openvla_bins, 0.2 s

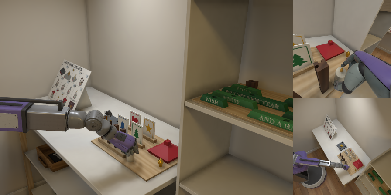R -71 233 1189, 12 69 72, 95 12 -28, 25, tips 15 18 122, 16 79 123, 6 37 87, -8 31 78, -18 32 70. Base. Camera 1494, 1 -94 -35

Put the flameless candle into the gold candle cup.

128 128 128 128 128 128 54 128 130 128 128 128 128 128 128 128 128 128 128 128 128 128 128 128 128
